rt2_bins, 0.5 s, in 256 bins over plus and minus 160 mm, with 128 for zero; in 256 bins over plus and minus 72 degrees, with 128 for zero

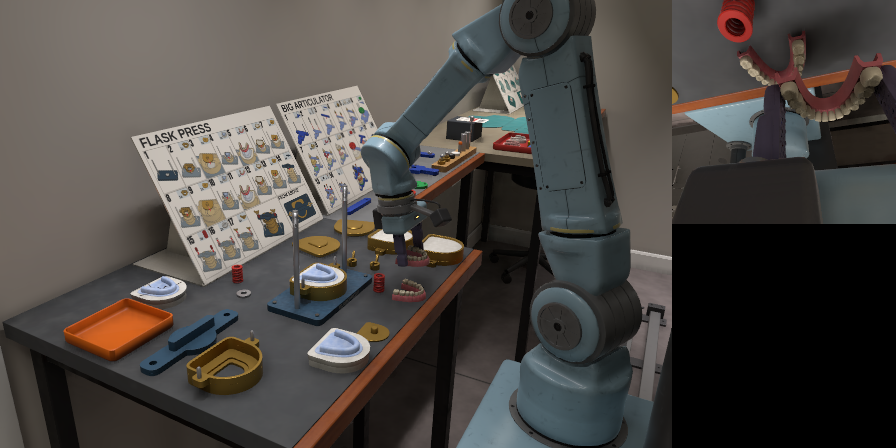R 373 -84 65, -17 0 -98, -3 -100 1, 58. Camera 4 786 483, 47 -81 -35, -86 -51 0

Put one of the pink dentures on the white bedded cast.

0 178 205 163 128 128 129 82
